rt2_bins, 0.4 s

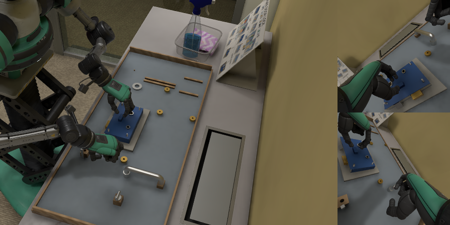R 451 -236 862, 1 0 -100, 82 57 1, 17, tips 17 25 106, 17 69 108, 6 43 74, -10 40 66, -22 39 59. L 413 -7 842, 8 0 -100, -100 0 -8, 18, tips 15 -30 124, 24 -63 125, 6 -63 125, -10 -40 62, -22 -40 56. Base. Camera 766 -883 1838, -13 68 -72, 96 27 8

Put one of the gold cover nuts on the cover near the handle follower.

0 128 128 128 128 128 128 210 128 128 128 128 128 128 128 128 128 128 128 128 128 128 128 130 134 128 128 128 126 167 128 136 128 128 120 128 128 120 128 128 128 130 129 128 130 128 128 128
